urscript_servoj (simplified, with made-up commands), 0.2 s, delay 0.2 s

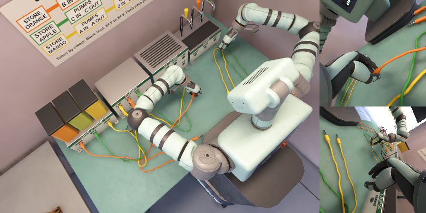R joints 44 84 -28 106 144 -84 -40, 451 -300 148, 11 1 -99, 1 100 2, 20, tips 12 23 104, 18 55 105, 4 55 105. L joints 92 39 -82 98 147 -76 -62, 383 -13 79, 3 -8 -100, 83 55 -2, 9, tips 13 -27 104, 19 -49 105, 3 -49 106. Torso joints 211. Base. Camera 49 362 1104, 36 -17 -92, -64 -76 -10
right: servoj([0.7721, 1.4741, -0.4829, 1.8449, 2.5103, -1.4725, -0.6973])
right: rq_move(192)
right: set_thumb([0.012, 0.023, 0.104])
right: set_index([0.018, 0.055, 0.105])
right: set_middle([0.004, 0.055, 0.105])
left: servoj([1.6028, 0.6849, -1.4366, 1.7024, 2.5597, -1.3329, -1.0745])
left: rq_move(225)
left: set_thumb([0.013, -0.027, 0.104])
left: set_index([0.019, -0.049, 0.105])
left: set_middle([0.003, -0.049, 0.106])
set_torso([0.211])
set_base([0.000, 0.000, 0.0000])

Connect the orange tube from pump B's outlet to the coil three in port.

right: set_middle([0.003, 0.056, 0.105])
left: servoj([1.6223, 0.6437, -1.4414, 1.6209, 2.4290, -1.1360, -0.9079])
left: rq_move(255)
left: set_thumb([0.015, -0.046, 0.097])
left: set_index([0.017, -0.037, 0.100])
left: set_middle([0.003, -0.042, 0.103])
set_base([0.000, 0.000, 0.0001])
